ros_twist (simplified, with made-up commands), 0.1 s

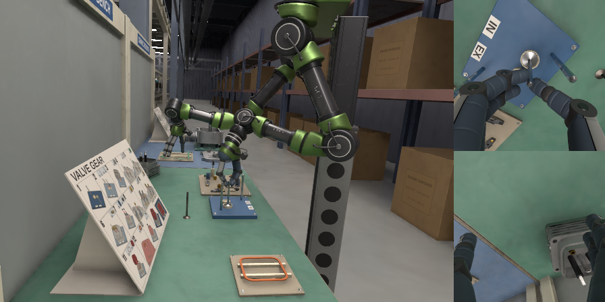R 631 -125 121, 11 2 -99, 17 98 4, 126, tips 0 -75 146, 12 74 147, -12 74 147. L 266 238 110, -2 1 -100, 62 78 -1, 4, tips 0 8 144, 12 -9 144, -12 -18 147. Base. Camera 42 1275 437, 22 -96 -19, -97 -23 6

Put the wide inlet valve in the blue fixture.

right_twist: {linear: {x: 0.000, y: 0.000, z: 0.000}, angular: {x: 0.00, y: 0.00, z: 0.00}}
right_gripper: {position: 0.126}
right_thumb: {thumb_x: 0.000, thumb_y: 0.000, thumb_z: 0.000}
right_index: {index_x: 0.000, index_y: 0.000, index_z: 0.000}
right_middle: {middle_x: 0.000, middle_y: 0.000, middle_z: 0.000}
left_twist: {linear: {x: 0.000, y: 0.000, z: 0.058}, angular: {x: 0.00, y: 0.00, z: 0.00}}
left_gripper: {position: 0.009}
left_thumb: {thumb_x: 0.000, thumb_y: 0.018, thumb_z: 0.001}
left_index: {index_x: 0.000, index_y: -0.013, index_z: 0.002}
left_middle: {middle_x: 0.000, middle_y: -0.016, middle_z: 0.000}
cmd_vel: {linear: {x: 0.000, y: 0.000}, angular: {z: 0.00}}
